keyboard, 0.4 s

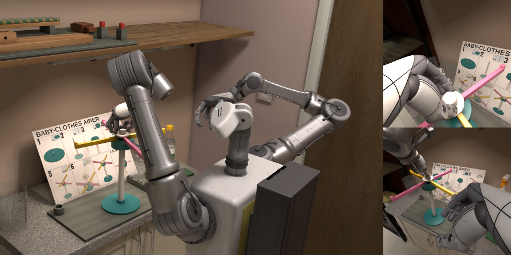R 96 557 1497, -30 81 -50, -86 0 51, 34, tips 15 26 134, 25 76 135, 7 76 136, -11 43 71. L -207 590 1474, -12 92 37, 96 1 29, 26, tips 15 -29 134, 26 -68 136, 7 -75 135, -11 -44 71. Base. Camera 922, 3 36 93, 100 -8 0

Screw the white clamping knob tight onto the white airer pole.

L> d1 f1 w1 e49 x20 thumb 1 -9 -2 index -1 5 -2 middle 0 4 -1 ring 0 0 -4
